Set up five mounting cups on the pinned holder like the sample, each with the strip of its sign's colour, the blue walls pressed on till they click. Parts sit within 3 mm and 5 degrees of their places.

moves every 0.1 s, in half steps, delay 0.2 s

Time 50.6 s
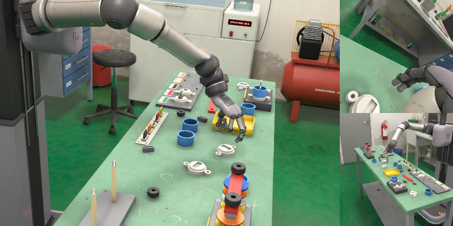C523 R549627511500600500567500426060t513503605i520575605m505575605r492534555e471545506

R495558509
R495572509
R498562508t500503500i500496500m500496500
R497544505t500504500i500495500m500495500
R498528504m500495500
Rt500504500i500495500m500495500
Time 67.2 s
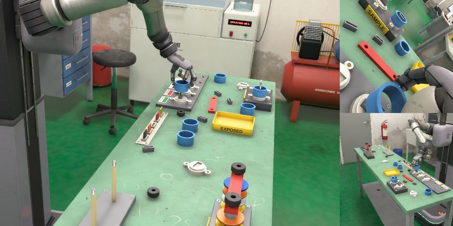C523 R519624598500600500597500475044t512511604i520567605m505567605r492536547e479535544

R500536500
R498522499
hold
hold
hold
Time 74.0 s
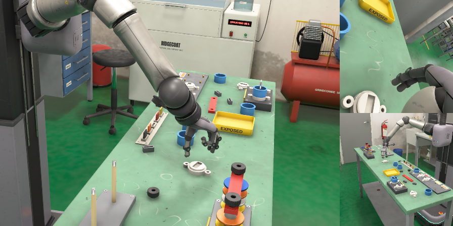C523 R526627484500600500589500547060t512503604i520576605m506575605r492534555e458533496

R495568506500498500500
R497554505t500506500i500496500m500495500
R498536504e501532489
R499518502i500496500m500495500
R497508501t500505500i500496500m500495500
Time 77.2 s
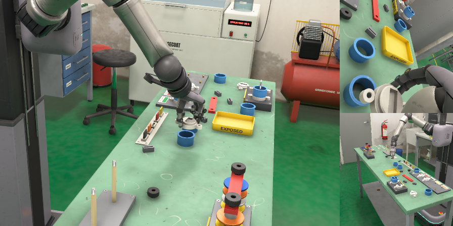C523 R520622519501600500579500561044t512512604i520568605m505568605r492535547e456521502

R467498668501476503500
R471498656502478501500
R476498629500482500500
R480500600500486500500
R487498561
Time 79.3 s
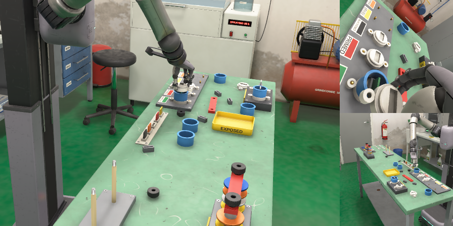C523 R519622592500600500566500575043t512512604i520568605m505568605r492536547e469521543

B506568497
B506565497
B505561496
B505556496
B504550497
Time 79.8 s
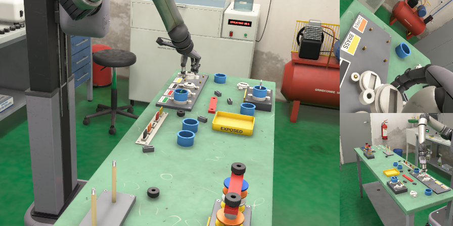C523 R527622627500600500567500574044t511512604i520568605m506568605r491536547e477521578

B503541498
B503532498
B502523499
B501513499
hold
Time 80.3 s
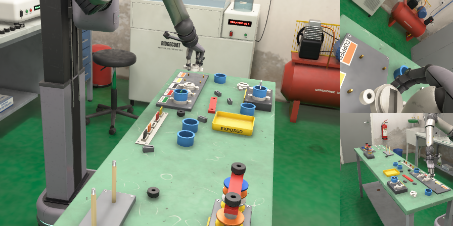C523 R533622650500600499568501573044t511512604i520568605m506568605r491536547e482521601

hold
hold
Rt502518497m499490498
hold
hold
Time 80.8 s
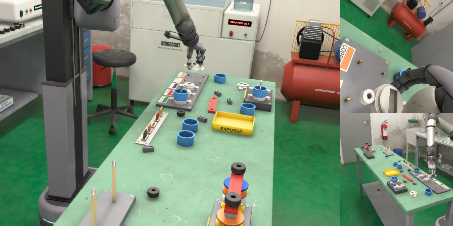C523 R533622652500600500568500573044t511512604i520568605m506568605r491536547e482521604

hold
hold
R499522506
R501544512498498499500
R499564515496498498500
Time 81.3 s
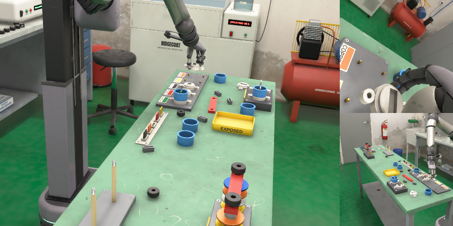C523 R533622652500600500568500573043t512512604i520568605m505568605r491536547e482521604

R500568513
R499558511
R499542506
R500530504
R499524502
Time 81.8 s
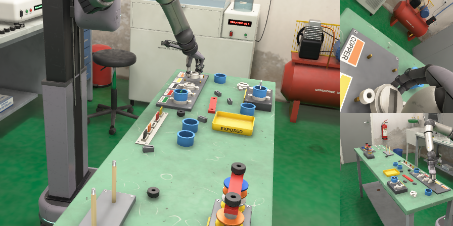C523 R534632655500600498568501574043t512512604i520568605m505568605r491536547e486534599

R499518502
hold
hold
hold
hold
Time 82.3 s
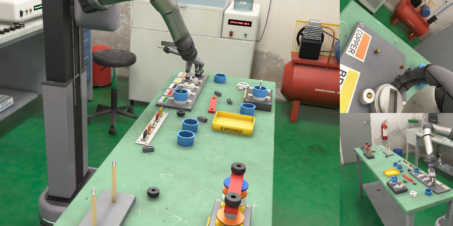C523 R534637655501600498568501574043t512511604i520568605m505567605r491536547e487540596

Rt501509499i500496500m500495499
Rt500501500i500500501m500499500
Rt500498500i500502500m500502500
Rt500497500i500503500m500503500
Rt500497500i500504499m500504500
Rt500495500i500505500m500505500r500499502
Ri500503500r500499504
Rt501497500r500499504
Rr501499505
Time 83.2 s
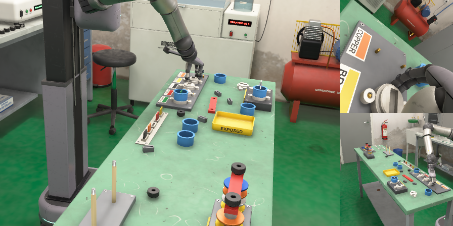C523 R534638655501600498568501574052t512507604i520572605m505572605r491536547e487540596

Rr501499504
R498486504r501499504
R498466504
R511448488500508500500t500509500i500491500m500492500
R532438456500524500500t500512500i500487500m500488500
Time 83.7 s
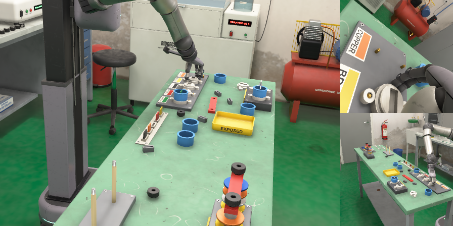C523 R534637655501600498568501574057t513504604i520574605m505574605r492534554e487540596

R557444419500542500500t500512500i500488500m500488500
R579460390500558500500t500511500i500490500m500489500e483458507
R594478371502568501500t500503500i500495500m500495500e495478509
R601490361502572501500t500503500i500496500m500495500e508492515
R600496358501572498500t500500499i500499500m500499500e520496531
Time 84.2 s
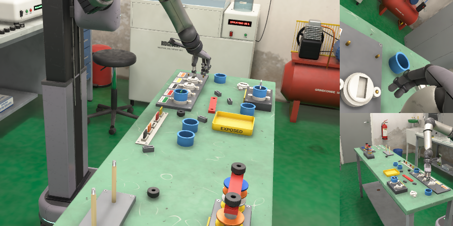C523 R541628645500600498580501560032t513517605i520561605m505562605r492534555e484529598

R596500363501570498500t500505499i500497500m500497499r500500499
R585498379501562498500t500503500i500499500m500499500r499500500e550496591
R569496405501550498500t500504499i500498499m500497499e552500604
R551490436499534497500t500500501i500501500m501500500r500500501e541504586
R531490466
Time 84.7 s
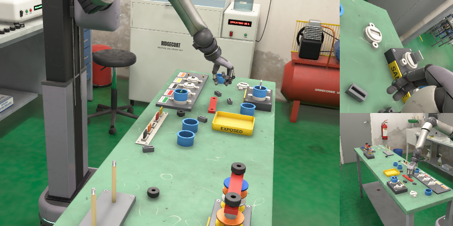C523 R559627618499600500599501517022t513521604i520556605m505557605r492534555e488528606

R515492485498510499500m500501501
R505496496498504499500
hold
hold
hold
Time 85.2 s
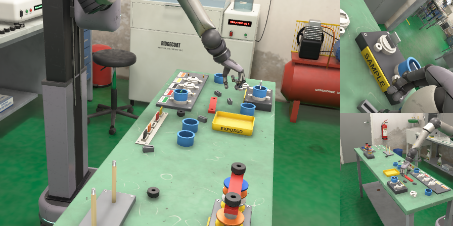C523 R566626609500600500600500502023t513521605i520557605m505557605r492534556e494528618

R498530504500496500500
R496558503500494500500
R497572501500494500500e484578395
R498564499t500506500i500496500m500495500e472586384
R497542496t500507500i500495500m500494500e473570409
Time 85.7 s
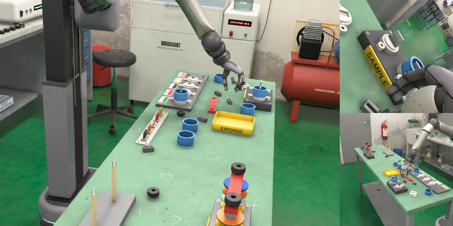C523 R566630610500600500600500503023t513521605i520557605m505557606r492534556e494531615

R498522495
R499508497t500506500i500495500m500494500
Rt500502500i500495500m500494500
R499502502t500501499i500497500m500499499
Rt500509497i499498499m500497498r500500499
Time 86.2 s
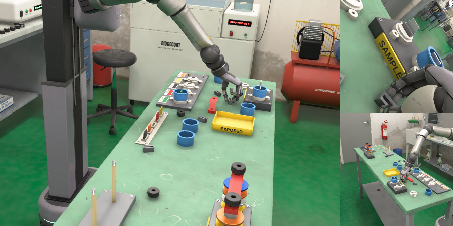C523 R566639609500600500600500505012t513527605i520552605m505551606r492534556e490543599

Rt501517494i499496498m500495497r500500497
Rt502521492i499494497m500492496
R498496504t502519493i499493497
R498478504t502518494i499492497r500500498
R494454511500502500500m499491496r500500498
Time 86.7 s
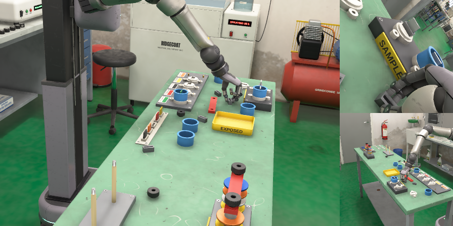C523 R566639609500600500600500505009t513529604i520551605m505550605r492534553e490543599

R479426532500506500500r500500498
R457412561500512500500
R431424595498518499500r500500498
R412448623499522497500
R402470641500524496500
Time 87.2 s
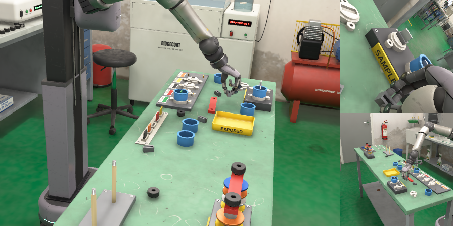C523 R563631613499600500600501502009t513529605i520551605m505550605r492534551e487536598

R401482647500526496500r500501498
R401492644500526496500
R404496637499526497500
R419498613499522497500
R437498587501516498500r499501499
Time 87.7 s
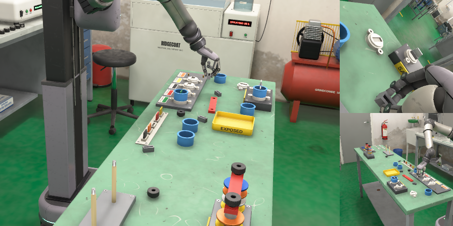C523 R545624638501600500599499486009t513529605i520551605m505550605r492535548e484532597

R461500554500510500500
R479498527
hold
hold
hold
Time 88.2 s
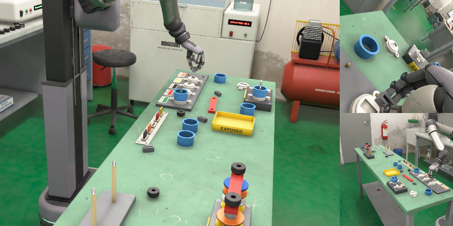C523 R534624655502600499597498475009t513529605i520551605m505550605r491536547e490532606

hold
R500520504500496500500
R500538504499492502500
R500546504
R499538502
R499530502
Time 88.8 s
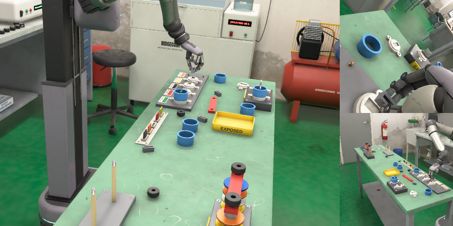C523 R533626655502600499597498476009t513529605i520551605m505550605r491536547e491534606

R499522502
R499514502
hold
hold
hold
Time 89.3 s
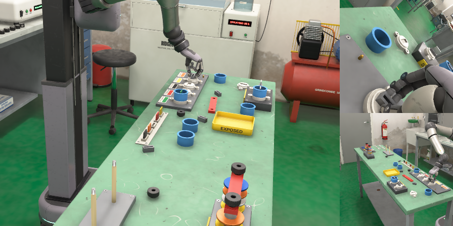C523 R533633655501600499598499478009t513529605i520551605m505550605r491536547e493538607

hold
Rt501509497i499496499m500495498
Rt499500500i500499500m500499500
Rt500498500i500502500m500502500
Rt500498500i500503500m500503500
Rt500497500i500504500m500504500
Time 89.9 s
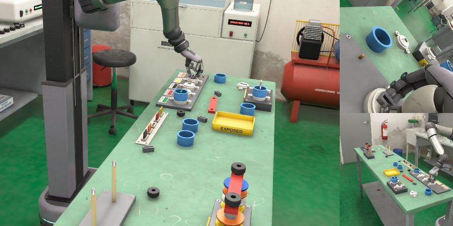C523 R533633655501600499598499478011t513528605i520552605m506551606r491536547e493538607

Rt500497500i500504500m500504500
Rt500496500i500501500r500499502
Rt500498500r500499504
Rr500499504
Rr501499505
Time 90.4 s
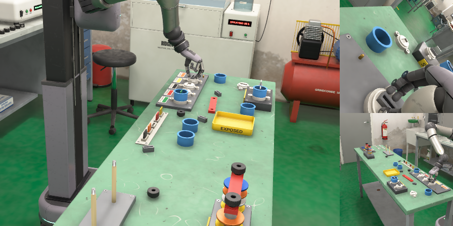C523 R533633655501600499598499478020t513524605i520556605m505556606r491535548e493538607

R498488499r501499504
R499468497500498500500r500499504
R500458469500488500500t500499499i500502500m500501499
R502462422500472500500
R503474376500456500500t500499500m500501500r500500501
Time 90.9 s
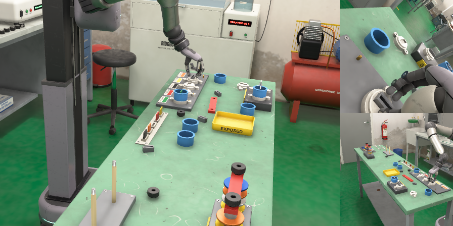C523 R534630655501600499598499479020t513523605i520555605m505556606r492534554e493537607

R503486342500444500500t500499500
R502494326502438501500
R502498321502436501500
R501500323500436500500
R504498322500436500500
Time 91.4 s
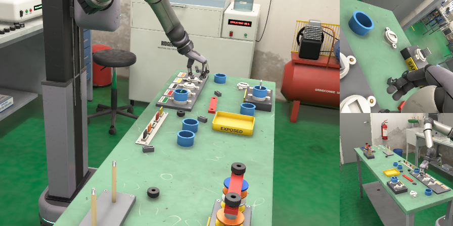C523 R535627628501600500599499510023t512522604i520557605m505557605r491534556e476531589

R505496320500436500500e510474523
R505494316500436500500e539496529
R505492320500436500500e555528524
R504494327500438500500e559562512
R503494351500444500500e555582503
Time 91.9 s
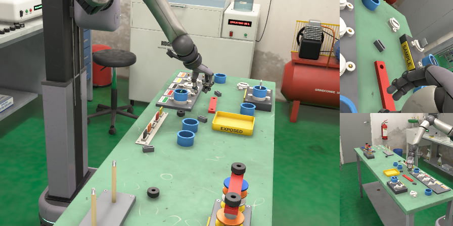C523 R536627592500600500586500551023t512522604i520557605m505557605r491534556e470526587

R501494381498454499500
R499494419497468501500
hold
hold
R497496496500498500500
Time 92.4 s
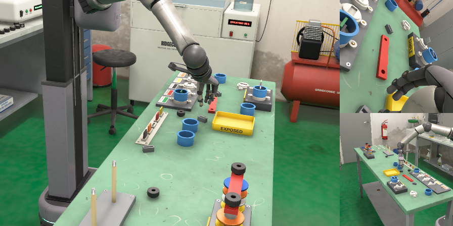C523 R537627566500600500565500576023t512522604i520557605m505557605r491534556e479539588

hold
hold
R499498502
R499516502
R496544503500504500500
R494566503
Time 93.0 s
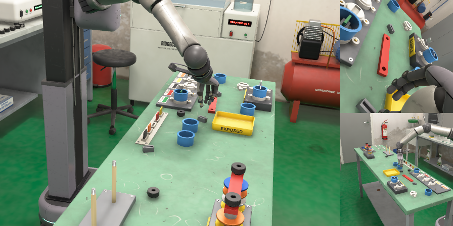C523 R537626565500600500564500577023t512522604i520557605m505557605r491534556e480542588

R496568503
R496554503t500505500i500495500m500495500
R498534504
R498518504m500495500
Rt500504500i500495500m500494500
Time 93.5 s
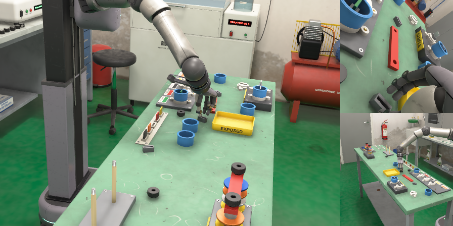C523 R536637565500600500565500576022t512522604i520556605m505557605r491534556e481549587

R499502502t500504500i500495500m500495500
Rt500499500i500495500
Rt500503499i499499499m500498499
Rt501511496i499497498m499496497r500500498
R499500502t502518494i498495498m499494497
